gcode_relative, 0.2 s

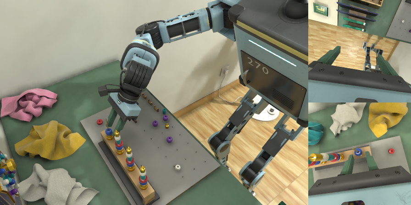R 654 -171 117, 52 0 -86, 0 -100 0, 36. L 356 325 352, 0 0 -100, 0 -100 0, 110. Base. Camera 821 311 743, -40 -57 -72, -82 57 0

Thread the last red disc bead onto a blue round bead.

T1 G91 G1 X-16.5 Y-12.5 Z-3.1
